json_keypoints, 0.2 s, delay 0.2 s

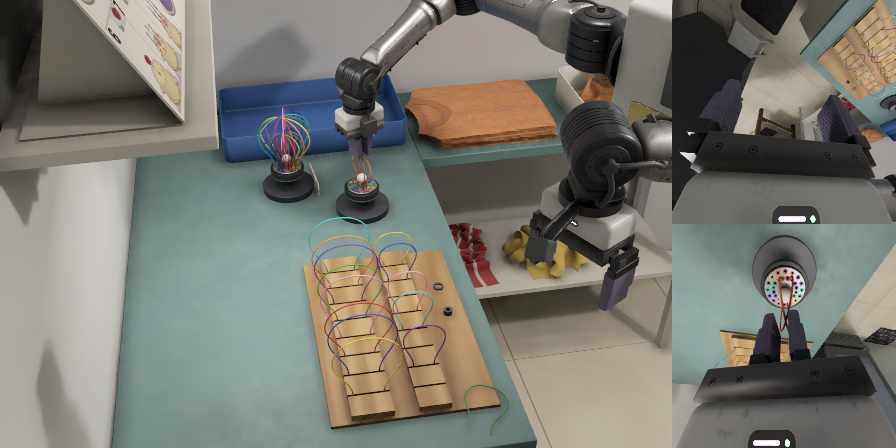R 316 -602 983, -1 0 -100, -99 11 1, 14. L 620 213 1327, 0 0 -100, 0 -100 0, 94. Base. Camera 1278 666 1976, -46 -65 -60, -80 59 -3
{"right": {"points": [316.8, -602.6, 1103.3, 332.3, -604.3, 983.2, 299.0, -600.6, 983.5]}, "left": {"points": [619.7, 212.6, 1447.4, 619.7, 155.6, 1327.4, 619.6, 269.6, 1327.4]}, "base": [0.0, 0.0, 0.000]}

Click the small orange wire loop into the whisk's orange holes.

{"right": {"points": [322.4, -600.6, 1094.0, 339.1, -602.5, 974.1, 305.8, -598.9, 974.0]}, "left": {"points": [619.8, 212.5, 1447.5, 619.9, 155.5, 1327.5, 619.8, 269.5, 1327.5]}}
